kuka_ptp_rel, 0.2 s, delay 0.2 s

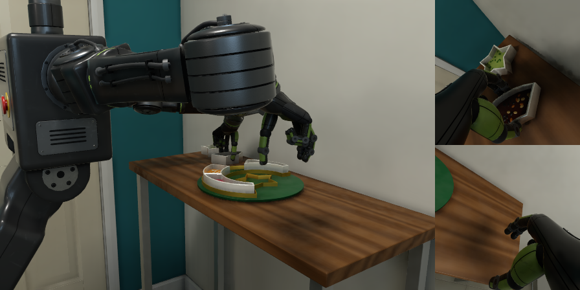R joints 112 81 -105 136 64 -77 68, 398 -307 172, -1 1 -100, 98 -17 -1, 78, tips 15 0 125, 24 93 126, 7 93 126, -10 41 66, -21 39 60. L joints 74 11 -71 37 32 -96 104, 652 256 29, 0 0 -100, -16 -99 0, 50, tips 15 -15 124, 24 -80 125, 6 -80 125, -10 -40 62, -21 -40 56. Torso joints 434. Base. Camera -138 -883 360, 53 82 -21, 84 -55 0

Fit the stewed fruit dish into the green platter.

R: GRIP(77.6)
L: PTP_REL {A1 1.73, A2 0.74, A3 0.78, A4 2.01, A5 0.16, A6 -2.75, A7 -0.83}
L: GRIP(35.2)
L: SET_middle({middle_x -0.5, middle_y -0.9, middle_z 0.9})
